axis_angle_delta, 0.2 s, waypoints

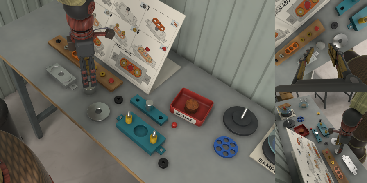R 448 269 87, 1 0 -100, -32 -95 0, 60. Camera 176 -401 867, 37 52 -77, 84 -54 4

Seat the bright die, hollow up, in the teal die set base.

position: -0.3 0.3 -1.7; rotation: 0.08 0.07 0.99 4.5
